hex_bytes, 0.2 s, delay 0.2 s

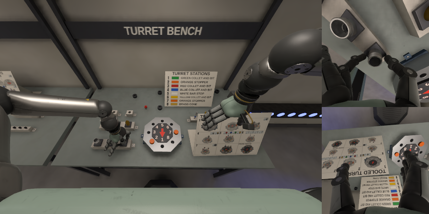R 264 394 241, 0 100 0, -100 0 0, 126, tips 0 -75 145, 23 74 147, 0 74 147, -23 74 147. L -244 672 273, 0 100 0, 71 0 70, 43, tips 0 31 145, 23 -103 129, 0 -30 146, -23 -99 132. Base. Head 0 50. Camera 749, 0 77 64, 100 0 0

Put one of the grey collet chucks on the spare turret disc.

800800800800800800000800800800800800800800800800800800800800800800800800800BF98007AC7FC80080080080085D80080080180D800800800800800
